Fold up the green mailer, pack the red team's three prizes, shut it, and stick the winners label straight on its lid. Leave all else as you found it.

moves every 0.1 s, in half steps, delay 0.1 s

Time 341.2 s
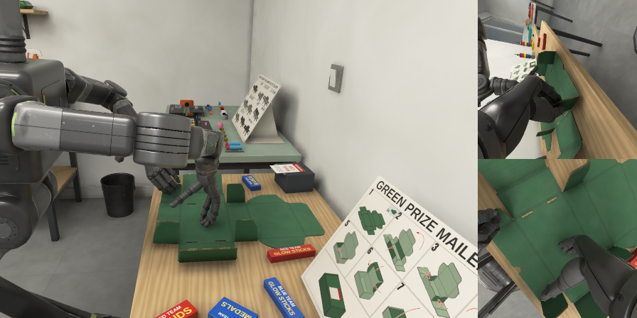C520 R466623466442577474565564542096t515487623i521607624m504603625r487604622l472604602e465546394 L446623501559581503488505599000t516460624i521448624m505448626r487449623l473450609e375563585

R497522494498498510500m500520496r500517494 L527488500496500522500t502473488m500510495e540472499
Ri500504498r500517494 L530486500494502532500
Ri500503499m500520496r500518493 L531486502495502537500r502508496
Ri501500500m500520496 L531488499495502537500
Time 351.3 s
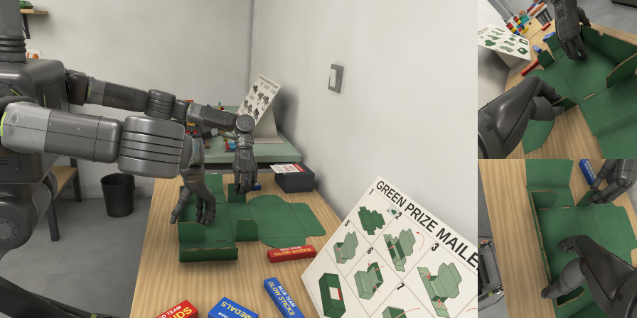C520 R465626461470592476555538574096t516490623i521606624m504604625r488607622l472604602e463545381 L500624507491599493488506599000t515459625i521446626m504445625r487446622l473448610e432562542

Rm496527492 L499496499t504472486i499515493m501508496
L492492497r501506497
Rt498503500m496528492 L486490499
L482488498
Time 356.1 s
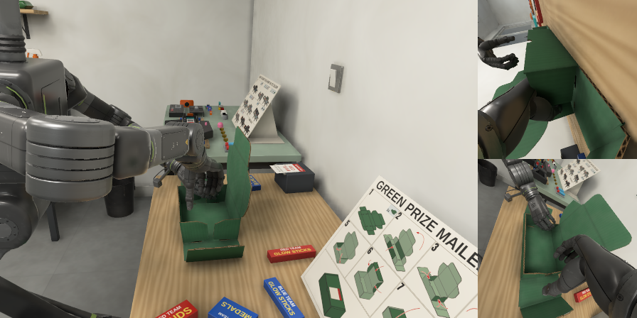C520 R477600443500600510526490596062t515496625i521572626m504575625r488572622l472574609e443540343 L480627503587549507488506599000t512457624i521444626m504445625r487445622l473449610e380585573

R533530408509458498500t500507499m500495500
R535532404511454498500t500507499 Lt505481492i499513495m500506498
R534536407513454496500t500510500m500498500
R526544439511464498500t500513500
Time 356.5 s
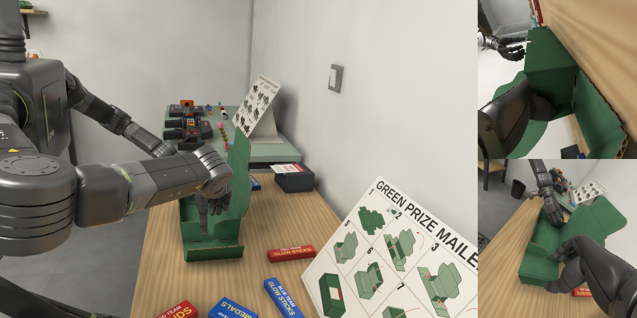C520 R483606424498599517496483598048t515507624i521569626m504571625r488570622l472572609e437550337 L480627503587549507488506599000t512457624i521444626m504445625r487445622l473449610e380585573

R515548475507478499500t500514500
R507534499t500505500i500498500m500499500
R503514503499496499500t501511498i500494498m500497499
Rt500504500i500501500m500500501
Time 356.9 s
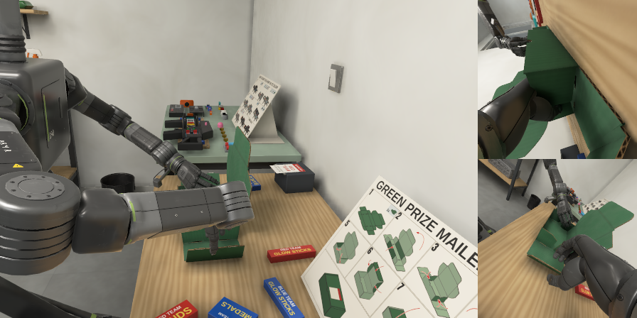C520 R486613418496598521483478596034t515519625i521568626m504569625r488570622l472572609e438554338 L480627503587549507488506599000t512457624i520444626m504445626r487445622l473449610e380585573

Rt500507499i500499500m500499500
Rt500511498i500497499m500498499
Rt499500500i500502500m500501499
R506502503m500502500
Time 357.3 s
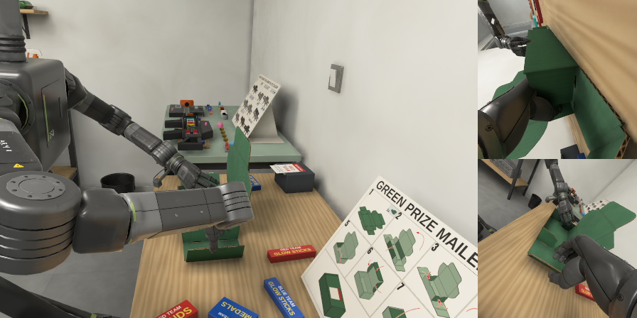C520 R485614418496598521482479596021t515530623i521565624m504567625r488570622l472572609e438554338 L480627503587549507488506599000t512457624i520444626m504445626r487445622l473449610e380585573

R507502505
Rt500497501
hold
hold
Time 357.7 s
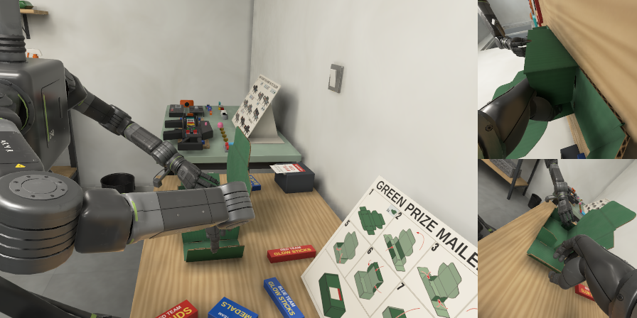C520 R486614418496598521482479596030t515524624i521569625m504569625r488570622l472572609e438554339 L480627503587549507488506599000t512457624i520444626m504445626r487445622l473449610e380585573

R499526514t500504500i500497500m500497500r500496500l500496500
R497550524t500505500i500496500m500496500r500495500l500495500
R496556528t500505500i500496500m500496500r500494500l501495500
R497542524t500505500i500496500m500496500r500494500l501494500e509514513
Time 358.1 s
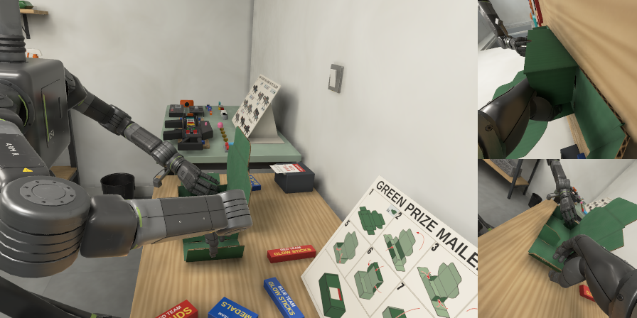C520 R485621422496598521482479596022t515528624i521566625m504566625r488565622l472567609e439558341 L480627503587549507488506599000t512457624i520444626m504445626r487445622l473449610e380585573

R498524515t500504500i500496500m500496500r500494500l500495500e508504509
Rt500504500i500496500m500496500r500494500l500495500
R503500503t500504500i500496500m500496500r500494500l500495500
Rt500504500i500496500m500496500r500494500l500495500
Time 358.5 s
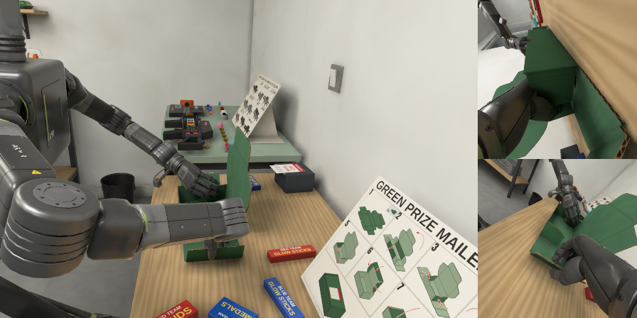C520 R485624423496598521482479596013t515533624i521561625m504561625r488558622l472561609e440559342 L480627503587549507488506599000t512457624i520444626m504445626r487445622l473449610e380585573

Rt500505500i500496500m500496500r500494500l500495500
Rt500505500i500495500m500495500r500495500l500495500
Rt500505500i500495500m500495500l500495500
R501500501499500501500t500500499i500495500m500495500r500499499
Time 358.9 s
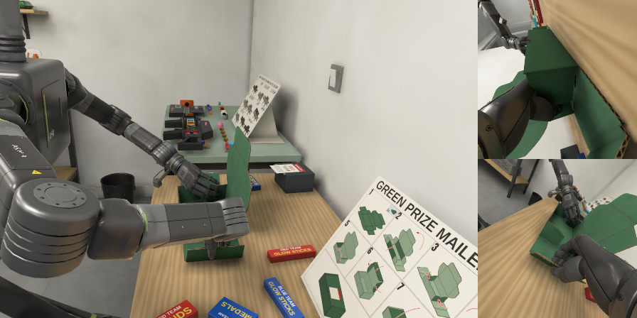C520 R485624424496598521482479596004t515537625i521556625m504556625r488553623l472555609e440559342 L480627503587549507488506599000t512457624i520444626m504445626r487445622l473449610e380585573

R503492506496500501500t500500499i500495500m500495500
R502482511490500498500t500505499i500499500m500500499r500498499l500498500
R499468520483502496500t501511498i500498499
R497460530478502496500t501516496i499497498m500500499
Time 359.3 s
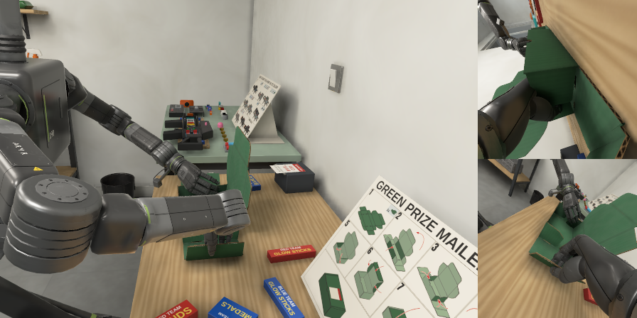C520 R484621425498599514482486597001t515538625i521553626m504554625r488552622l472552609e442556343 L480627503587549507488506599000t512457624i520444626m504445626r487445622l473449610e380585573

R495454542472500496500i499495497m500498499r500497499
R493452555468500494500m500497499r501495498l501499500
R491454565465500494500i500495498l501498499e552450561
R491462573465500494500i500496499e557448578
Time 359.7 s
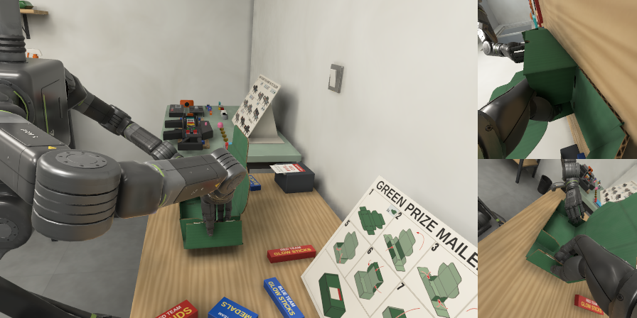C520 R483612434502600492482508598000t515538625i520552624m504553624r488552622l472553610e450547351 L480627503587549508488506599000t512457624i520444626m504445625r488446622l473449610e380585573

R489472580465500494500i500497499m500499500e555452588
R487482581465502494500r500496498e553460603
R489494580468502494500e545470610
R489502574471502494500e536474608
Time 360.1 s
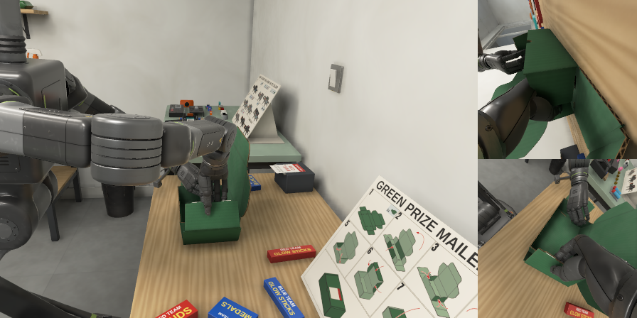C520 R480607448506594468482533593000t515538625i521552624m504553625r487552622l472555610e460538371 L480627503587550508488506599000t512457624i520444626m504445626r487445622l473449610e380586573

R493506549483502496500i500498499
hold
R504504502
R504504499501500499500
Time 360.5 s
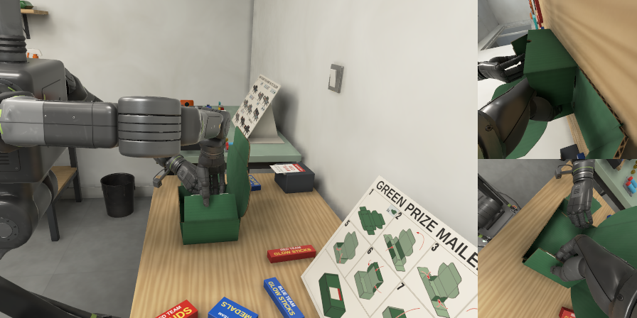C520 R479607454507591460483541590000t515538625i521552624m504553625r487552622l472555610e463536380 L480627503587550508488506599000t512457624i520444626m504445626r487445622l473449610e380586573

Ri500498500
R504504499506502500500t501511497i500499500l501496499
R508500488524502505500t500504499r500499500l500499500
R511496476539500508500t500499500i500500499m500501500r500501500l500501500
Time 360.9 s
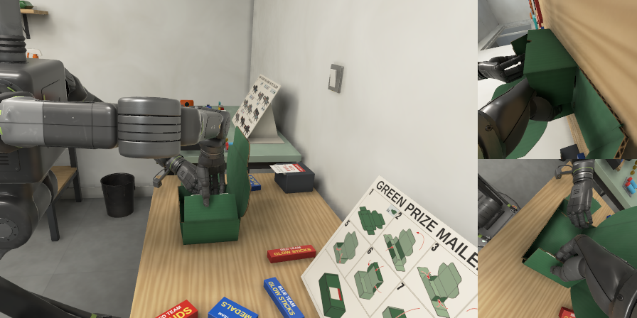C520 R479607454506593464483536592001t515537625i521552625m504553625r487552622l472556611e462538377 L480627503587549508488506599000t512457624i520444626m504445626r487445622l473449610e380585573

R513494470541500506500t500499500i500502500m500502500r500502500l500501500
R513494470531502504500t500499500i500503500m500503500r500502500l500502500
R513494470525502504500t499499499i500503500m500503500r500503500l500502500
R513496467522500504500t499496499i500506500m500506500r500507500l500504499
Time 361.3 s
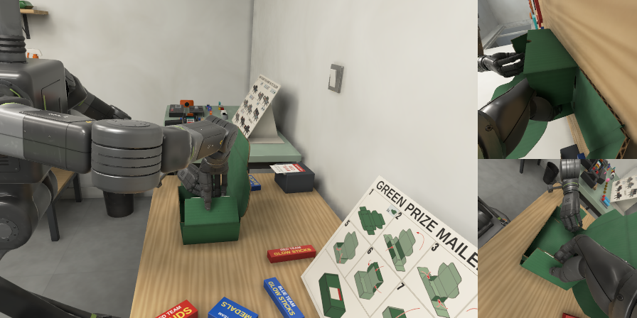C520 R480606449503599485482516597006t515534626i521555625m504555625r487554623l472558611e458542365 L480627503587549508488506599000t512457624i520444626m504445626r487445622l473449610e380585573

R512498465524500505500t499490498i500512500m500511500r501510499l500513498
R510500467524500505500t500485499i500517501m500514501r501513499l499515499
R511502471525500504500t500485500i500519501m500515501r501515499l500514500
R511504474525500504500t500484500i500519501m500516501r500517500l500516500
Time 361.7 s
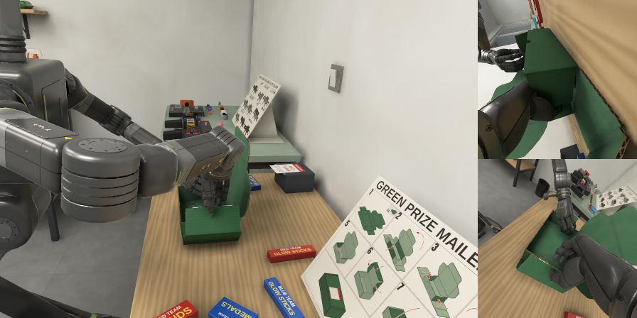C520 R482606442499600504482496598036t515520624i521572625m504570625r488569621l472573610e451549352 L480627503587549508488506599000t512457624i520444626m504445626r487445622l473449610e380585573

R510508478524500505500t500484500i500519500m500517500r500520500l500517499e475520469
R508510482522500504500t500483500i500518500m500519500r500520500l500518497
R508514485522500504500t500484500i500515500m500518500r500517500l500514496
R506514486524500505500r500512500l500509497
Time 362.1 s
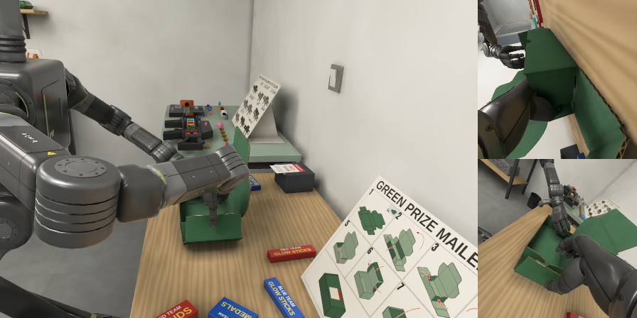C520 R484607439497598521482479596079t515500625i521595626m504592626r488593622l472595607e446554347 L480627503587549508488506599000t512457624i520444626m504445626r487445622l473449610e380585573

R506516489522500507500
R506518492520500504500
R506518495517500504500
R506518492518500505500
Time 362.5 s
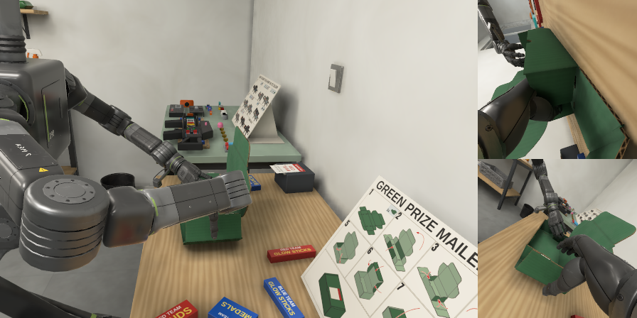C520 R484610437493593535483464592089t514495625i521599626m504598626r488599622l472597606e443560345 L480627503587549508488506599000t512457624i520444626m504445626r487445622l473449610e380585573

R506520492520500504500
R505522493520500504500
R506522497517500504500
R507522499514500504500
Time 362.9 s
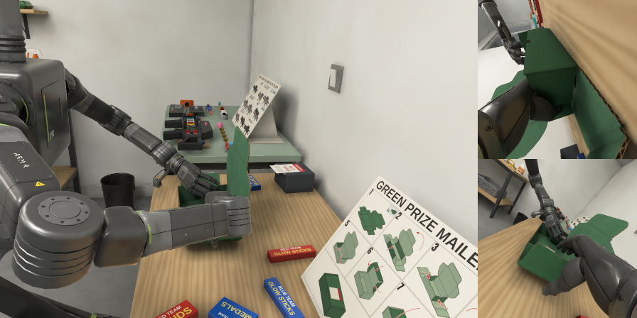C520 R485614436491588547484453587089t514495625i521599626m504598626r488599622l472597606e441564345 L480627503587549508488506599000t512457624i520444626m504445626r487445622l473449610e380585573

R506522500513500502500
R504522504510500502500e492532510
R501524513e495534512
R500522518e496530514
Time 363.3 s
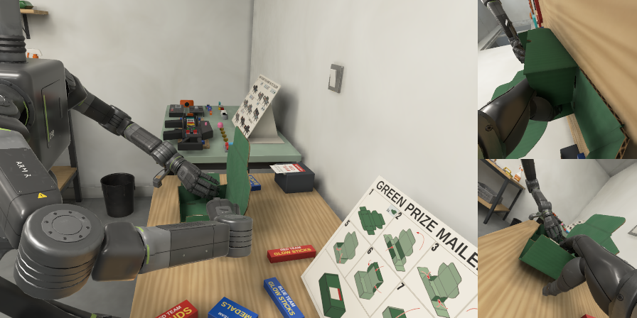C520 R485619437490584554485445582089t514495625i521599626m504598626r488599622l472597606e439572347 L480627503587549508488506599000t512457624i520444626m504445626r487445622l473449610e380585573

R499512528
R497500535
R495488537
R495476537501500501500
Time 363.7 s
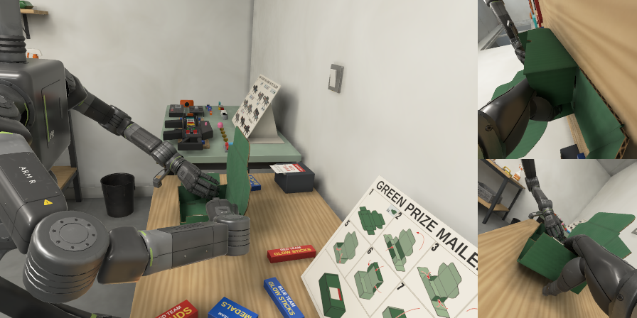C520 R484620442490584554485445582089t514495625i521599626m504598626r488599622l472597606e440575349 L480627503587549508488506599000t512457624i520444626m504445626r487445622l473449610e380585573

R497470532510500502500
R497468530521500502500t501501500
R499474525527500506500e485538513
R499478525528500507500t501502500e482550519
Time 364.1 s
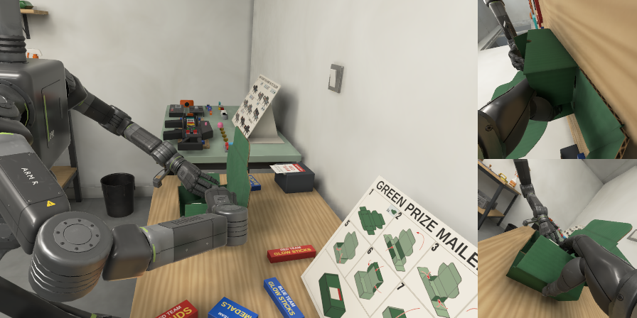C520 R483613449488577563486436575090t515494624i521599626m504598626r488599622l472597606e439578352 L480627503587549508488506599000t512457624i520444626m504445626r487445622l473449610e380585573

R499486523527500506500e480552523
R499490517525500504500e480548523
R501496510517500504500t500504501
hold
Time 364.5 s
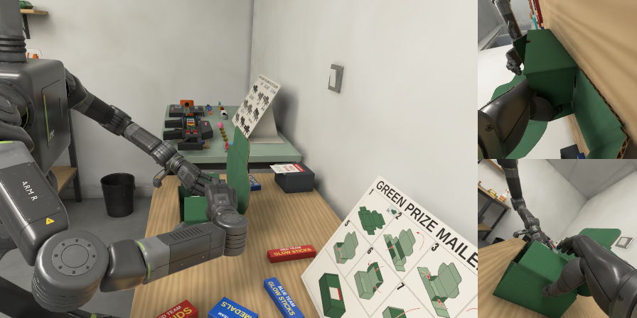C520 R482610453486565575488424564090t515493624i521599626m504598626r488599622l472597606e436587356 L480627503587549508488506599000t512457624i520444626m504445626r487445622l473449610e380585573

hold
Rt500505501
hold
Rt500503501i500499500m500498500r500498500l500497501
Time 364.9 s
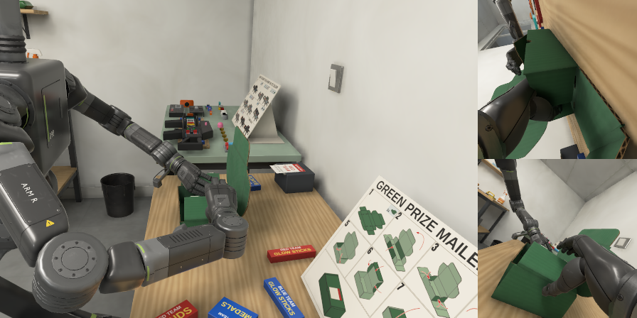C520 R482610453485564575488423563089t515495624i521599626m504598626r488599622l472597606e436587356 L480627503587549508488506599000t512457624i520444626m504445626r487445622l473449610e380585573

Rt500501500i500493499m500493499r500492500l500492503
R503502503i500489499m500489499r500489500l500488503e495510507
R504506502t500501500i500490500m500489500r500489500l500488501e494516511
R507508499i500489500m500488500r500489500e495514510
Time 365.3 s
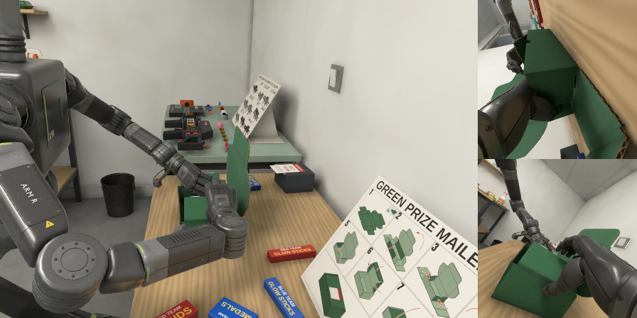C520 R482610453486564575488424563080t515494624i521589625m504588625r488589622l473583611e435589357 L480627503587549508488506599000t512457624i520444626m504445626r487445622l473449610e380585573

R507510496t500503500i500498500m501500500r500494500l499502498
R509510495t500508501i500499500m500502500l499505499
R509510495t500509501i500501500
R510510496t499509501i500496500m500498500
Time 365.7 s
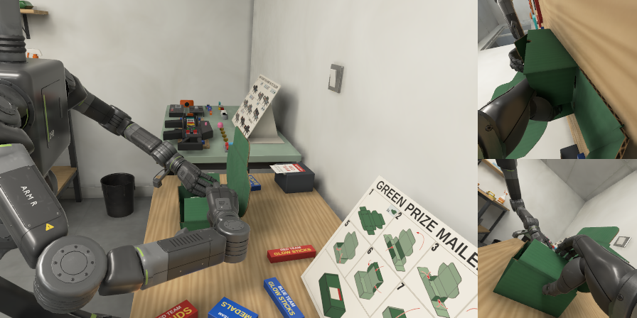C520 R484612451485564575488424563072t516499625i521585625m504587625r488583622l472585609e435590358 L480627503587549508488506599000t512457624i520444626m504445626r487445622l473449610e380585573

R509510498t499507501r500498500l500498500
R509508498m500496500r500497500l500497500
R510506499t498505500
R508506503t498505500i500497500
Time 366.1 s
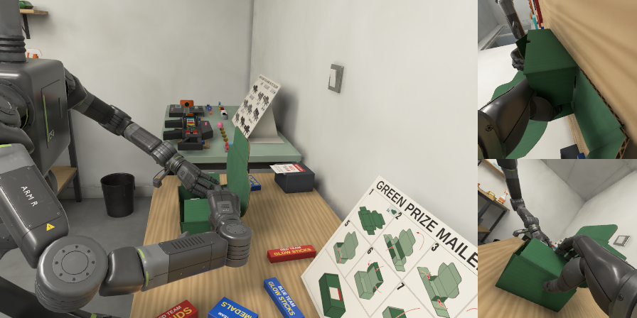C520 R484614450485565575488424564065t517503625i521582625m504585625r488581622l472582609e435590358 L480627503587549508488506599000t512457624i520444626m504445626r487445622l473449610e380585573

R507502510490500498500t499505500i500498500m500498500r500498500l500498500
R503502516476500495500t499505500i500497500m500497500r500497500l500497500
R500502518461500492500t499505500i500497500r500497500l500497500
R499506520449500492500i500497500m500497500r500497500
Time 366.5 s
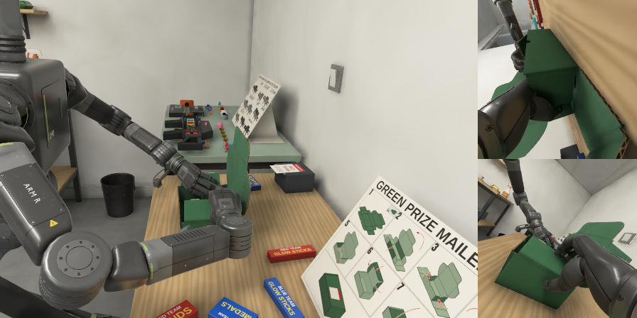C520 R485615452488576564486435574058t516507625i521579625m504582625r488578622l473579609e438586358 L480627503587549508488506599000t512457624i520444626m504445626r487445622l473449610e380585573

R499510520442500490500t499505500i500497500m500497500r500497500l500497500
R500516518442500490500t500505500i500497500m500497500r500497500l500497500e548436508
R502522517442500490500t500505500i500496500m500496500r500497500l500496500
R503524516447500489500t500505499i500496499m500496499r500496500l500496500
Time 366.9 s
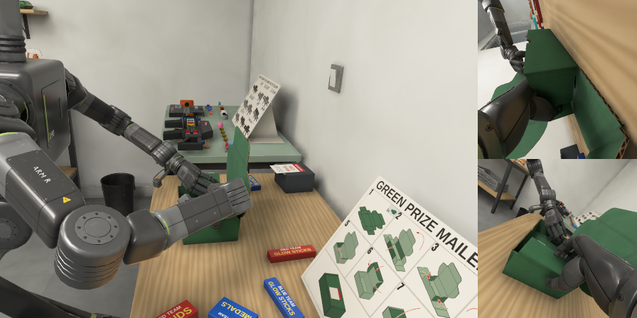C520 R485618454493594534483466592051t516511625i521576625m504579625r488575622l473576609e445577358 L480627503587549508488506599000t512457624i520444626m504445626r487445622l473449610e380585573

R504516510466500493500t500506499i500496499m500495499r500496500l500496500
R503506506486500496500t500507499i500496500m500495500r500495500l500496500
R501502501497500500500m500496500l500497500
Rt499507499i500497500r500497500l500497500
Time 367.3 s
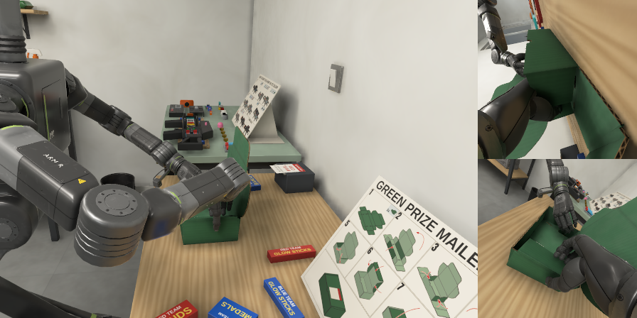C520 R485620455498599513482486597044t516513624i521571625m504574625r488569622l473571609e451570362 L480627503587550508488506599000t512457624i520444626m504445626r487445622l473449610e380586573

hold
R503502503499500499500
R506510500491500490500t500509500i500497500m500498500
R507516499484502477500t500512499i500495500m500496500r500497500l500498500
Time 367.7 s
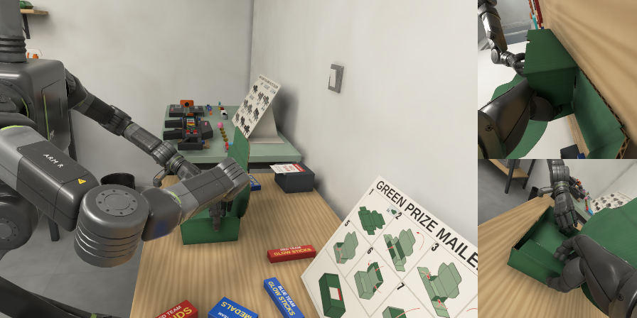C520 R485621454500599511481489598041t516515624i521570625m504572625r488567622l473569609e451570362 L480627503587549508488506599000t512457624i520444626m504445626r487445622l473449610e380586573

R512518495491504463500t500512499i500494500m500495500l500497500
R515516492502504452500t499512498i500492499m500495499r500496500l500496500
R519516491511502444500t499513498i499491498m500495499r500496500l500496500
R522514491516502440500t499512498i499491498m500495499r500496500l500496500
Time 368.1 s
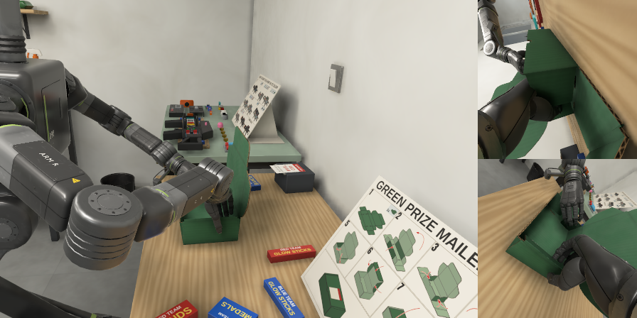C520 R489624453532594510482496598027t517524623i521565625m504566624r488563622l473565609e448569356 L480627503587549508488506599000t512457624i520444626m504445626r487445622l473449610e380585573

R523514493519504440500t499511498i499490498m500495500r500496500l500496500
R523516496520504439500t499510498i500489498m500496500l500497500
R526516498521506440500t499510498i500487497m500496500r500497500l500497500
R526516498523506447500t499510498i500487496m500496499r500497500l500497500
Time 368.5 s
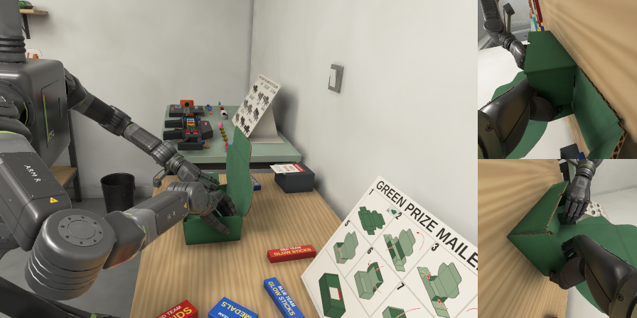C520 R493625453567571521481489598020t516528623i521563625m504561624r488559622l473561609e437579350 L480627503586550509487506599000t512458624i520444626m504445625r487446622l473449610e380586573

R520514498515504465500t500511498i499487496
Rm500497499
Ri499489497
R513506496
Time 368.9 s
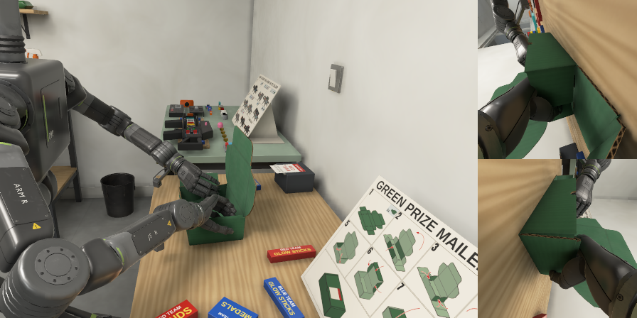C520 R494625453577558525480485597017t515528623i521562625m504560624r488557622l473559609e431587349 L481627503586550509486505599000t512458624i520444626m504446625r488446622l473449610e381586573

R513506496t502513497i499488497m500497499
R520506501499494501500t502515496i499486496m500496499
R528506499499490501500t503517495i499484495m500493498r500498500l500498500
R529508496499492499500t503518495i499484495r500497500l500497500
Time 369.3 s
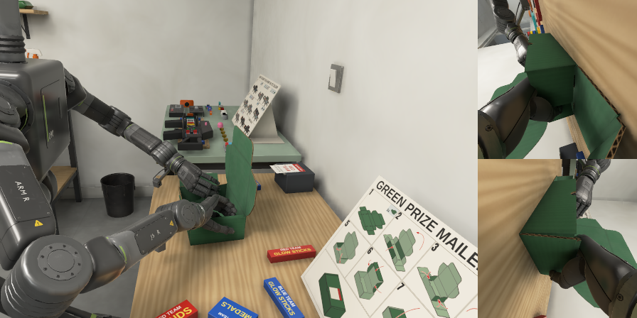C520 R495625454576558527477485596016t515529623i521561625m504559624r488557622l473559609e432585349 L481627503586550510486505599000t512458624i520444626m504446625r488446621l473449610e381586573

R519508494r500496499
Rm501494497r500495498
Rt504516496i499485495m501493498r500494497l500498500
hold
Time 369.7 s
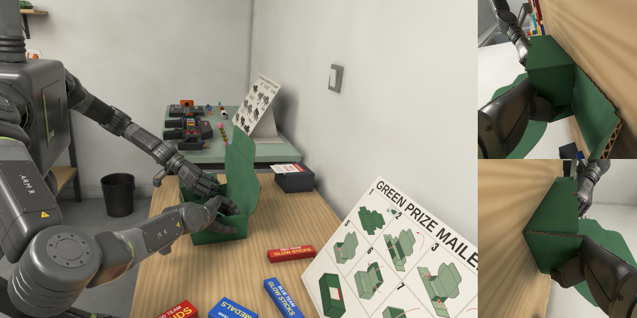C520 R497626454576558529474486596012t514531623i521558625m504558624r487556622l473556609e435581349 L481627504586551510486505599000t512459624i520444626m504446625r488447621l473449610e381586573

hold
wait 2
R512510495499502501500t505515496i499487495m500494497
R512516495496502501500
R513520496490502498500t505513497r501496498
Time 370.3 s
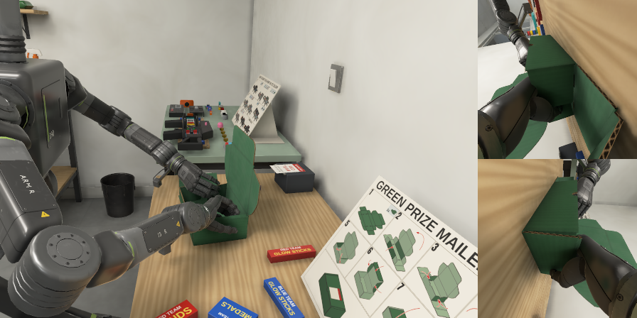C520 R497626454576558529474486596011t514531623i522557625m504557625r487556622l473555609e435581349 L481627504586551510486505599000t512459624i520444626m504446625r488447621l473449610e381586573

R513526496485502498500i498488495
R509528498483502499500t505511497i499492497m500496498
R509530498480502499500i499494498r501498499
R509532498479502498500t506513497i500493498m500496499l500499500
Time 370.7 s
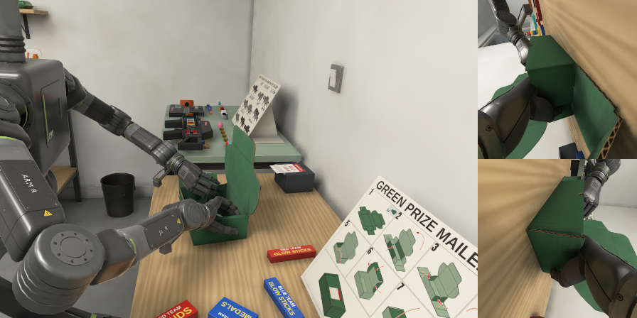C520 R497627454578558523474495597006t514532623i521552624m504554623r488554621l473555609e437581351 L481627504586551509486506599000t512459624i520444626m504446625r488447621l473449610e381586573

R507534499480502496500t502515496m500498501l500497500
R506534497483500496500r500501500
R506534497488500495500i499494498m500498500
hold
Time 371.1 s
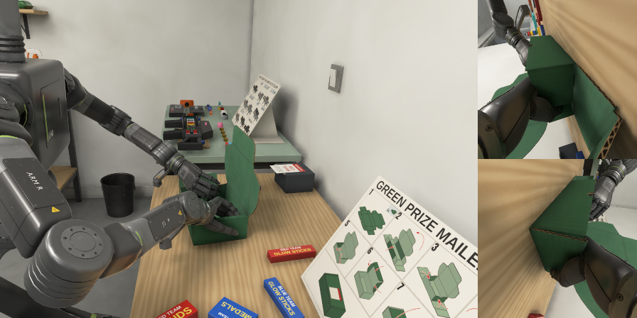C520 R497629454579560516474508596005t513532623i521552624m504553624r488553620l473552609e440580353 L481627504586551509486506599000t512459624i520444626m504446625r488447621l473449610e381586573

hold
R507530496
hold
hold
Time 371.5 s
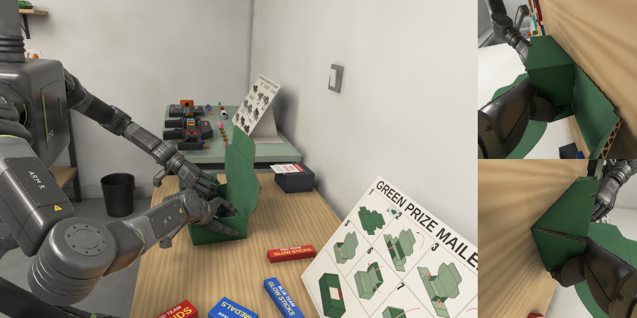C520 R497629454579560515474509596005t512532623i520552624m504552624r488554620l473552609e440580354 L481627504586551509486506599000t512459624i520444626m504446625r488447621l473449610e381586573

R507534496493500495500
R507536496489500494500
R507536496490502492500
R506536497495502494500
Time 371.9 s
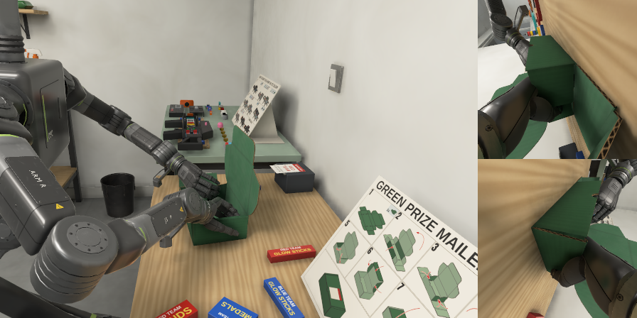C520 R497629454579560513474513596005t512532623i520552624m504552624r488554620l473552609e441580354 L481627504586551509486505599000t512459624i520444626m504446625r488447621l473449610e381585573

hold
hold
R506528497499502496500 L500518500t504484494i500509496m500504498
R504520499500502497500 L500514500500502497500t501495498i500503499m500501499r500501500
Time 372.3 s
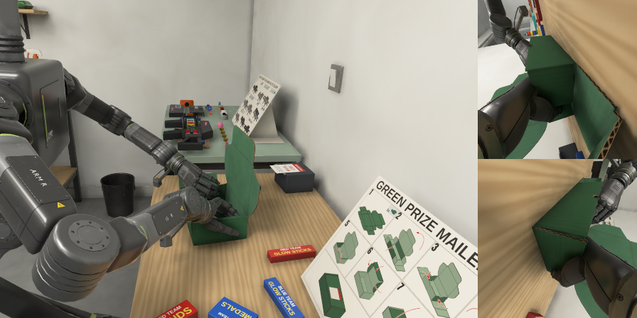C520 R497629453579560513473514595005t512532623i520553625m504552624r488554620l473552609e441579354 L481627504586551509486506599000t512459624i520444626m504446625r488447621l473449610e381585573

R504512502500502497500 L501508499t500501500i500499500m500499500r500499500l500499500
R504506502500500497500 L501502499500502497500t500501500i500499500m500499500r500498500l500498500
L503500500t500501500i500498500m500498500r500497500l500497500
L500494500t500502500i500498500m500497500r500497500l500497500
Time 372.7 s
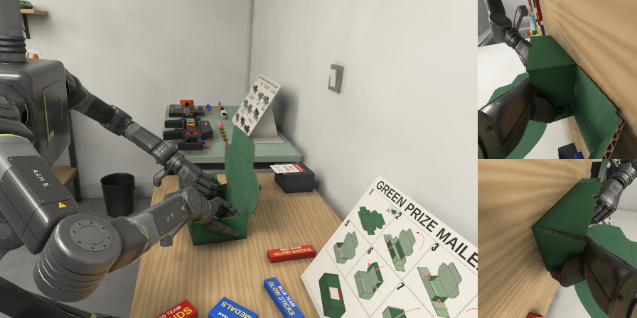C520 R497629454578561514473513595005t513532623i520553625m504552624r488554620l473552609e441579354 L481627503585552509486505599002t512461624i521442626m504445625r488445621l473447610e381585573

R501506501500502500500 L489480499t501506500i500495500m500494500r500494500l500494500
L475460499499500499500t502513500i500490499m500490500r500491500l500489500
L459438505495498512500t503513500i500490499m500489500r500488500l500488500
L447422513487496528500
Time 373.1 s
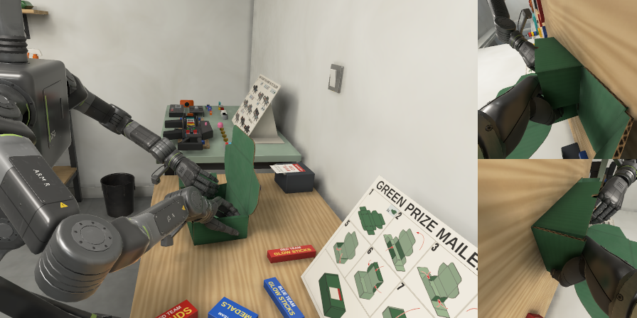C520 R497629454578561514473513595005t513532623i520553625m504552624r488554620l473552609e441579354 L477621503585552509486506599018t513469624i521435625m504437625r488438621l473439610e378581577

L452428522481494542500i500497500l500492500
L460442528479494551500r500498500
L472450531477494555500
L474452531476492557500
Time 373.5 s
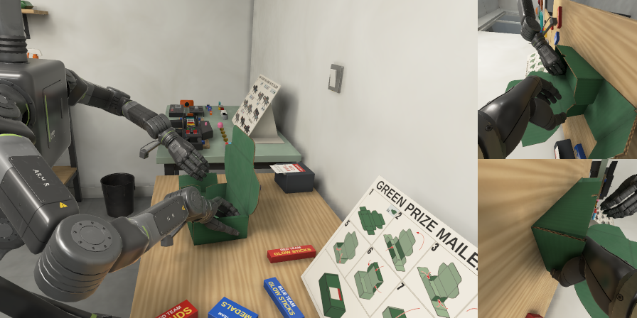C520 R497629454578561514473513595005t513533623i520553625m504553624r488554620l473552609e441579354 L467609508566575504479513597030t515476624i521431625m504431625r488431621l473429610e378562585

R503508489 L484470542477496555500
R507506472 L497494551482506551500e507496499
R512508460 L510512559482512549500e523518490
R514508455t502513496i500491497 L511522557480514550500
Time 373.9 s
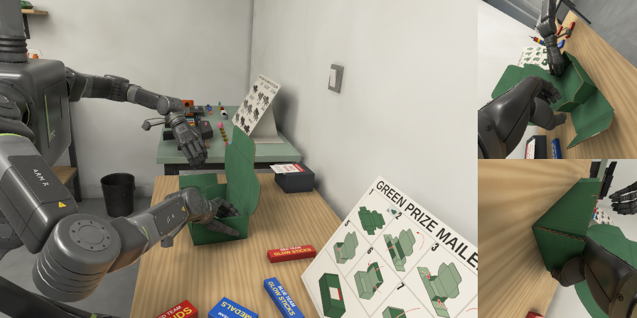C520 R498629451578561514473513595005t513533623i520554625m504553624r488554620l473552609e440577351 L464605517533594492473518595030t515476624i521430625m504431625r488430621l473429610e380558585

R512508457 L513528542484512544500
R509508462 L512538511489508529500
R509508471 L509540489495504515500
L502524487
